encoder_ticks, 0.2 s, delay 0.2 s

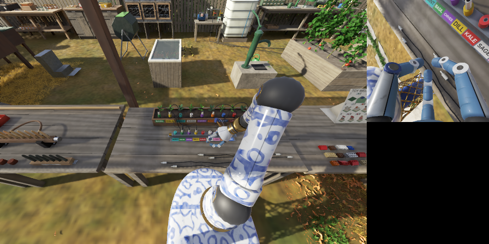R joints 24 34 -3 120 43 57 17, 399 -17 153, -4 63 -77, 18 -76 -63, 18, tips 0 -17 146, 15 8 147, -14 9 147. Torso joints 587. Base. Head 0 51. Camera 16 151 825, 63 0 -78, 0 -100 0
2322,2440,2011,3417,2538,2697,2246,18,0,-17,146,15,8,147,-14,9,147,587,0,0,2048,2045,2630

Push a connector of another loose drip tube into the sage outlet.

2407,2566,2008,3429,2623,2665,2177,18,0,-17,146,15,9,147,-15,9,146,587,0,0,2048,2046,2630
